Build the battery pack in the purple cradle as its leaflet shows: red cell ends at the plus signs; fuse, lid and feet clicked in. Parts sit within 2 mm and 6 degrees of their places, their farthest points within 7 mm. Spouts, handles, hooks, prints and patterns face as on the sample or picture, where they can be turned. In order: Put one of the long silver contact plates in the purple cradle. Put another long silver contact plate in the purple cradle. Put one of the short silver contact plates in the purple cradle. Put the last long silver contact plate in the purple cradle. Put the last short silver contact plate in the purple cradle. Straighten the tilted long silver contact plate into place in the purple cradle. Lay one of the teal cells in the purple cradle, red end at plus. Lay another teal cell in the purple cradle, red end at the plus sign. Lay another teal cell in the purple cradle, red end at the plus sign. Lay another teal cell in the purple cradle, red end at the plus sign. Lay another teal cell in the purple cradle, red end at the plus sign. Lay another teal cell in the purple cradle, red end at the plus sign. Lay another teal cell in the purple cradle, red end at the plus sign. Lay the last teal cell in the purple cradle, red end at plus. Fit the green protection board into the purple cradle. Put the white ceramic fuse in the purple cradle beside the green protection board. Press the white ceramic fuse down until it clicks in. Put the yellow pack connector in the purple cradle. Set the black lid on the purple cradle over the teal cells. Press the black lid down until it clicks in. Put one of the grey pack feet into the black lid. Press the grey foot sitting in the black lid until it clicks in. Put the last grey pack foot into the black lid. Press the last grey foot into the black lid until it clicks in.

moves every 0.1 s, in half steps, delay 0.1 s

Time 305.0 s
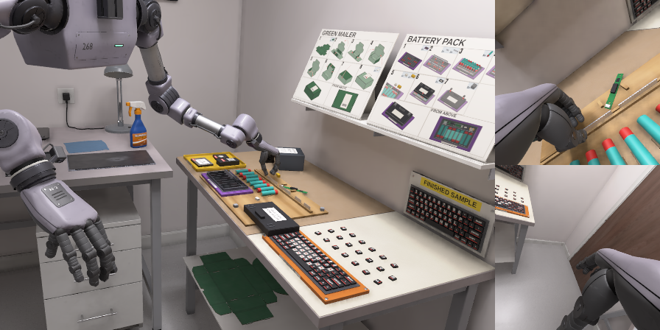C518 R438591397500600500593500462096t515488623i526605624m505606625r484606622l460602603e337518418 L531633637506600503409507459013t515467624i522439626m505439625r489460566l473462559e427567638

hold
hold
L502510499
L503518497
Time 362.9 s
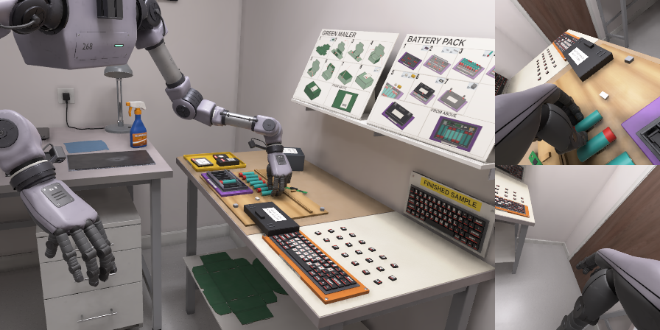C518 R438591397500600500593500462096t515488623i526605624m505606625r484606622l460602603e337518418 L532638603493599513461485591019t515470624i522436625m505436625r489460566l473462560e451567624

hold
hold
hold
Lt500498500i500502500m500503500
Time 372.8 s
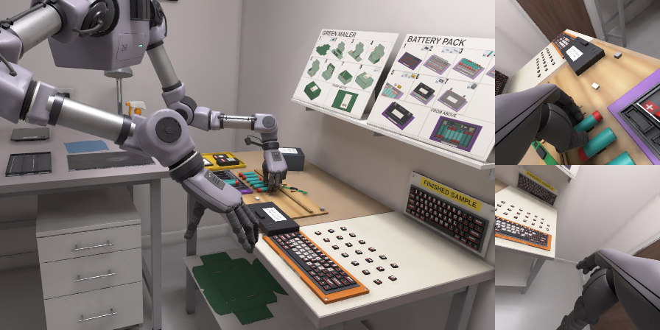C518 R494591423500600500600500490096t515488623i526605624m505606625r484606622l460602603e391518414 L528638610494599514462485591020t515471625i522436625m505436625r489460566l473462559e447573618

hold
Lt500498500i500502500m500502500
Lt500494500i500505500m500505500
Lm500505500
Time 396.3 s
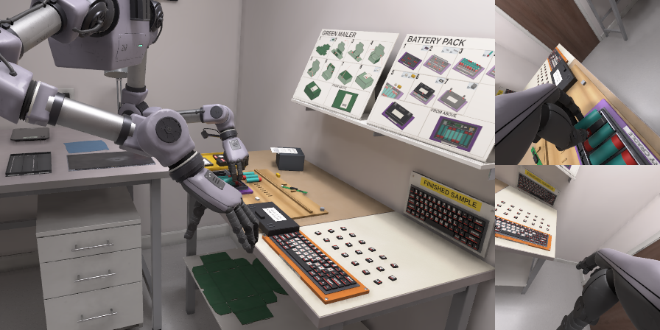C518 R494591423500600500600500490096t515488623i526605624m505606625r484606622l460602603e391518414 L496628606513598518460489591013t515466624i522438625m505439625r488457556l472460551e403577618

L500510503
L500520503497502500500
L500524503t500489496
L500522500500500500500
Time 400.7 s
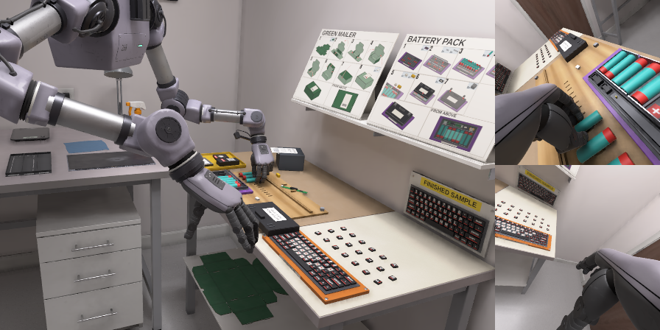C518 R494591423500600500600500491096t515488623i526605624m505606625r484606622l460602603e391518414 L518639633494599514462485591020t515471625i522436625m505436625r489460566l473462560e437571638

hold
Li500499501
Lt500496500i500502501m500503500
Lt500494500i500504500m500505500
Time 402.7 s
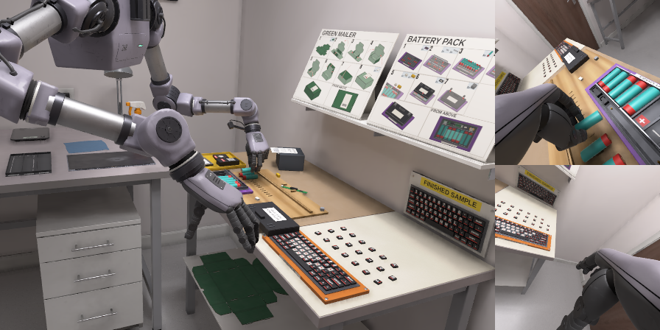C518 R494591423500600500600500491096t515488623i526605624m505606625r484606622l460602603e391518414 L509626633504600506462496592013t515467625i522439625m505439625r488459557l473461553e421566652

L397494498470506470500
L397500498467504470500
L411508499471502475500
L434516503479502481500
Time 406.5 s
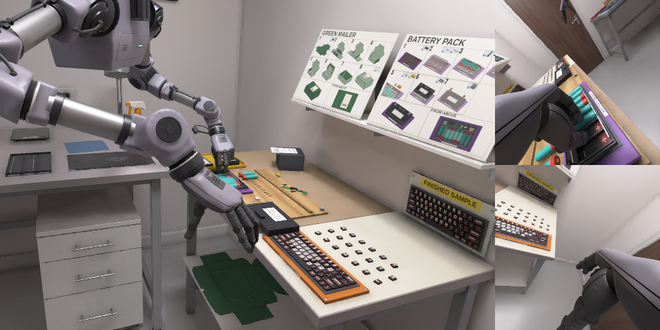C518 R494591423500600500600500491096t515488623i526605624m505606625r484606622l460602603e391518414 L481632633508600494460508591017t515470625i522439624m505438625r489460565l473462558e398551668

L505488496503500503500m500498501
L525476502505500503500i500495502
L561476514511502507500
L589486520513502510500i500499500r500500501
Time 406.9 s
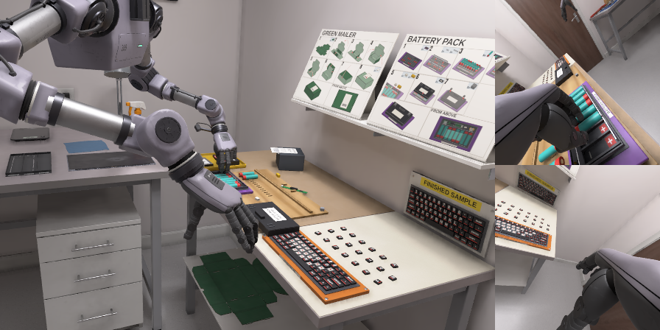C518 R493591423500600500600500490096t515488623i526605624m505606625r484606622l460602603e391518414 L487629635504600499460503592020t515470625i522435626m505436626r489460565l473463559e403553667

L600496521515502511500i500501500l500500501
L599502522517502512500
L596510522517500512500i500501500
L577522514512500508500
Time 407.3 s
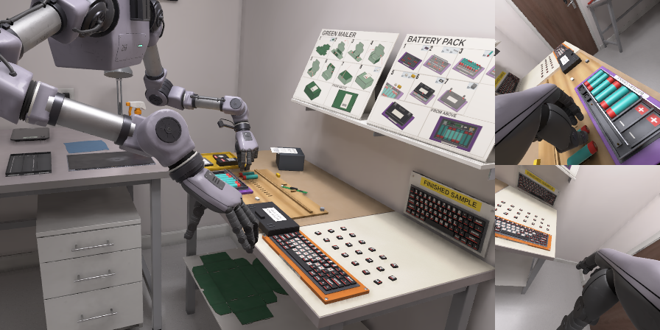C518 R494591423500600500600500490096t515488623i526605624m505606625r484606622l460602603e391518414 L508629640496599510461490592019t515470625i522436626m505436626r489460566l473463560e424565653

L548536507508502504500
L519536505507502502500
L505520503
L501506502
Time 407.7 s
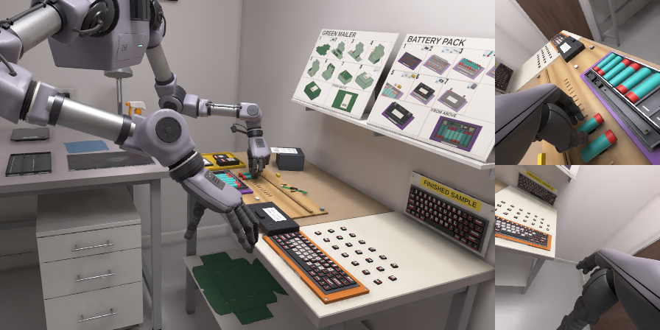C518 R494591423500600500600500490096t515488623i526605624m505606625r484606622l460602603e391518414 L514635641493599514462485591019t515470625i522436626m505436626r489460566l473463560e433568645

hold
hold
L500508500499498498500
L500516500
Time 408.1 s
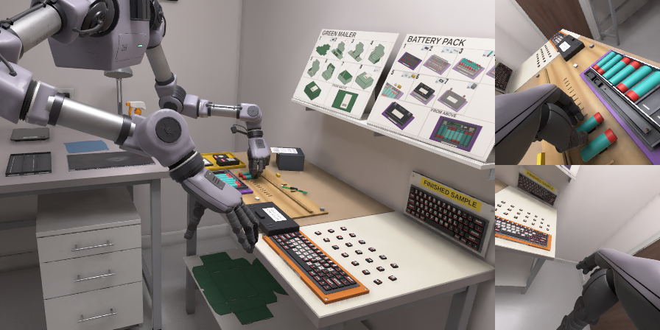C518 R494591423500600500600500490096t515488623i526605624m505606625r484606622l460602603e391518414 L514636641494599514462485591019t515470625i522436626m505436626r489460566l473463560e433568645

L498518501
L500514500
L500508500
hold
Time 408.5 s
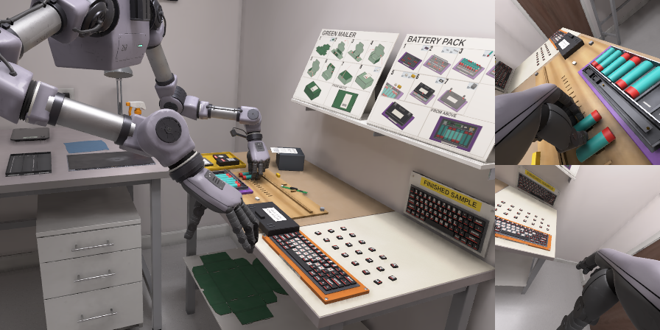C518 R494591423500600500600500490096t515488623i526605624m505606625r484606622l460602603e391518414 L514638641494599513461486591019t515470625i522437625m505436626r489460566l473463560e434568644

L500502500i500499500
hold
Li500498500
hold
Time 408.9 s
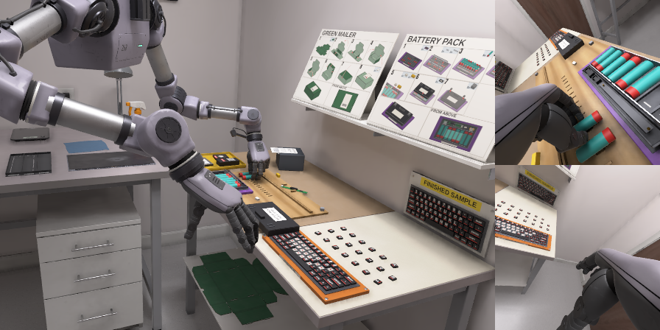C518 R494591423500600500600500490096t515488623i526605624m505606625r484606622l460602603e391518414 L514639641494599513461486591019t515470625i522437625m505436625r489460566l473463560e434568644

Lt500497500i500501500m500503500
Lt500494500i500504500m500505500
Lm500505500
Lt500499499i500505500m500501499
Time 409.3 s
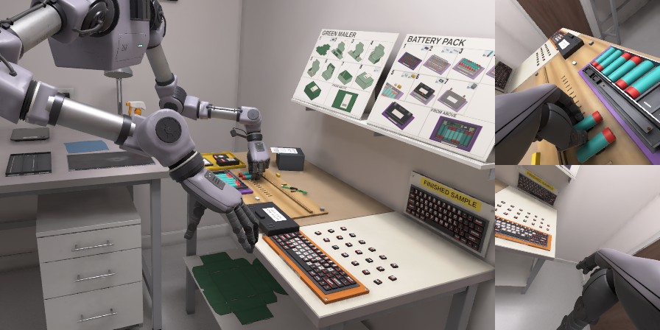C518 R494591423500600500600500490096t515488623i526605624m505606625r484606622l460602603e391518414 L514638641494599513461486591015t515469625i522439625m505438626r489460566l473463560e434568644

Lt500495499i500501500m500502499
Lt500490497i500502499m500504498r500499499l500500499
Lt501485496i500503498m500506498r500500497l500500497
Lt501485495i500505498m500507497
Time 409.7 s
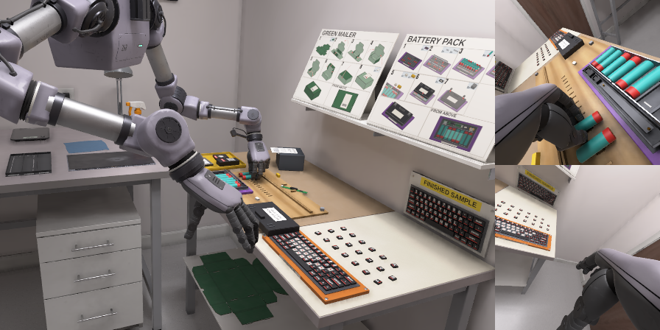C518 R494591423500600500600500490096t515488623i526605624m505606625r484606622l460602603e391518414 L514639641494599513461485591014t515468625i522439625m505439625r489460565l473463559e434568644

Lt502486496r500500497
Lr500500497l500500498
L500496500r500500497l500500498
L500488500
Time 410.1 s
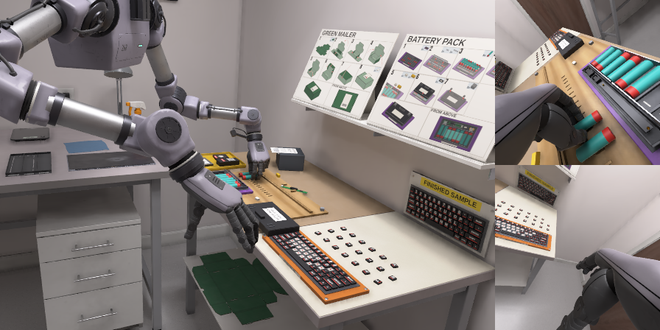C518 R494591423500600500600500490096t515488623i526605624m505606625r484606622l460602603e391518414 L514638641494599513461485591013t515467625i522439625m505439625r489460561l473463556e433568645

L500478500t501487496r500500497l500500498
L497464500499500498500
L487454500496500495500i499506498m500507498r500499497l500499498
L465452498490502491500
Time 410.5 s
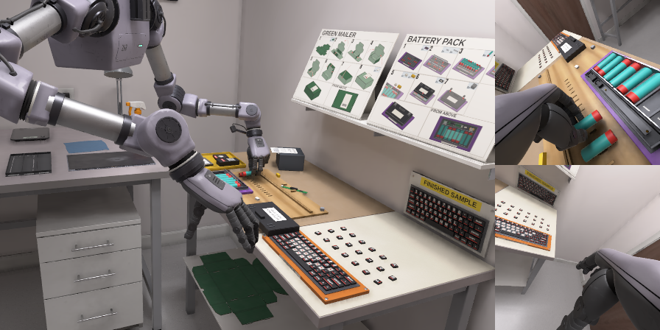C518 R494591423500600500600500490096t515488623i526605624m505606625r484606622l460602603e391518414 L513631641496599512461487591013t515467625i522439625m505439625r489460558l473462554e430567649

L439460496483502483500
L416474492475504476500r500499499l500499498
L403490490470504473500
L399500488467506470500
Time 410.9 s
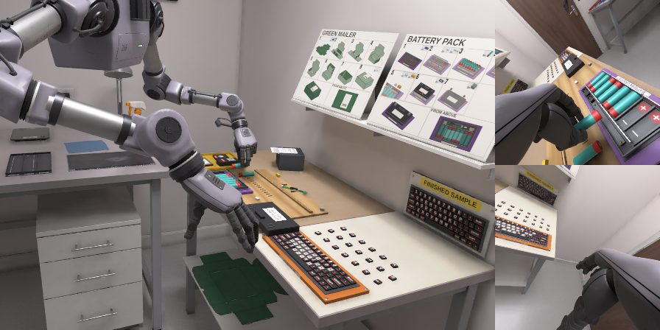C518 R494591423500600500600500491096t515488623i526605624m505606625r484606622l460602603e391518414 L498625639512599496463508593013t515467625i522439625m505439626r488458557l473461552e410553668

L406504490470504470500r500499499l500499499
L429512496478502479500
L455518499486500486500
L480514498
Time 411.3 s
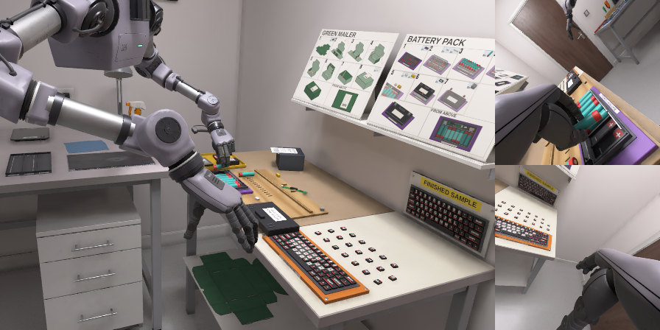C518 R494591423500600500600500490096t515488623i526605624m505606625r484606622l460602603e391518414 L483627636527594480468528591013t515467625i522439625m505439626r488458556l472460551e401539678

hold
hold
hold
L500510500498500501500
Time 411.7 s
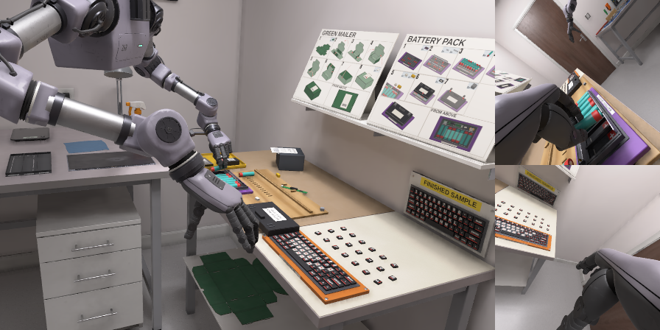C518 R494591423500600500600500490096t515488623i526605624m505606625r484606622l460602603e391518414 L482628636528594480468529590013t515467625i522439625m505439626r488458556l472460551e401539678

L501520502
L501524502
L500522500
L497514500
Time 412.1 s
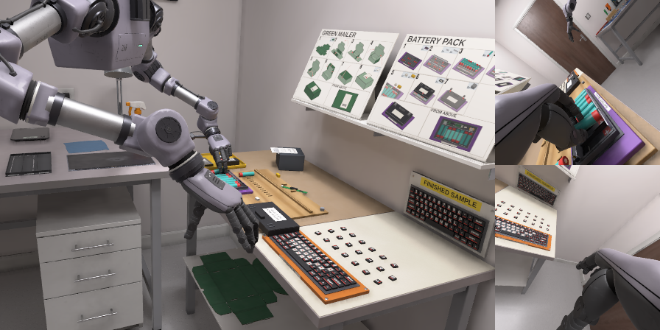C518 R494591423500600500600500490096t515488623i526605624m505606625r484606622l460602603e391518414 L482632636528594479468530590013t515467625i522439625m505439626r488458556l472460551e401544674

L497506497
hold
hold
hold
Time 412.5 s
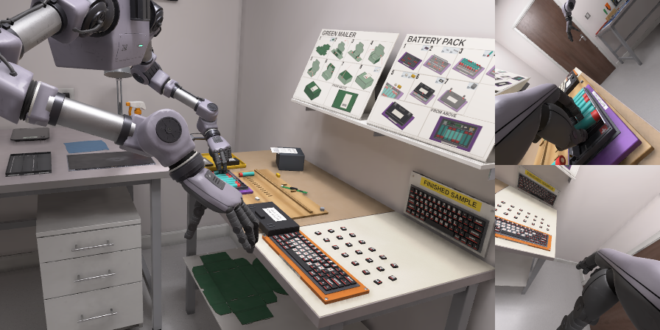C518 R494591423500600500600500490096t515488623i526605624m505606625r484606622l460602603e391518414 L482633636528594479468530590013t515467625i522439625m505439626r488458556l472460551e400545674

Lt500492498i500504499m500504498
Lt500499500i500501500m500501500
Lt500501500i500499500m500499500
hold
Lt500500499i500498500m500499500
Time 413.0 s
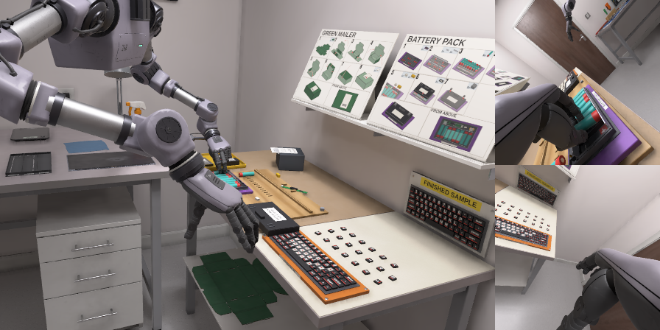C518 R494591423500600500600500490096t515488623i526605624m505606625r484606622l460602603e391518414 L482633636528594479468530590016t515469625i522439625m505438626r488458556l472460551e400545674

Lt501500500i500498500m500498500
L500500500t501501500i500496500m500498500
hold
Lt500501500i500496501
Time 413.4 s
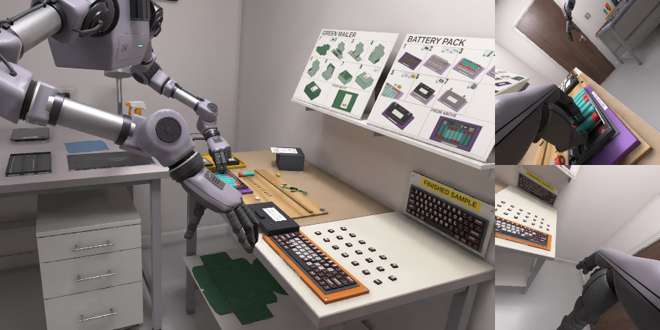C518 R494591423500600500600500490096t515488623i526605624m505606625r484606622l460602603e391518414 L482633636528594479468530590019t516470625i522437624m505436626r488458556l472460551e400545674

Li500496501
L499496498501500504500
L497488500509498514500
L495482504515496521500m500499500r500500501
L490484513520494525500i500502500r500502505l500501504
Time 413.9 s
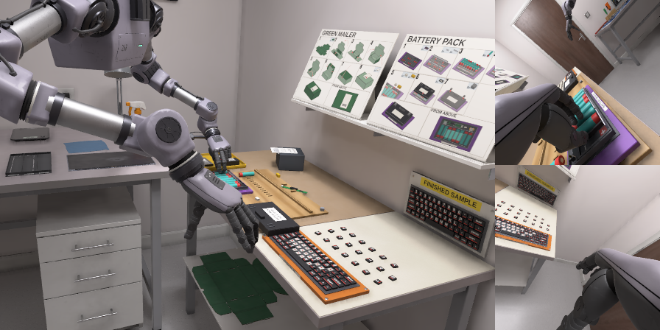C518 R494591423500600500600500490096t515488623i526605624m505606625r484606622l460602603e391518414 L481632636522596483466524591021t515470625i522433625m505436626r488458556l472460551e400543675

L487494516520494525500i500503500m500500499r500501505
L492510509514496517500r500501505l500501504
L497520497505498509500r500501506l500501505
L499518490
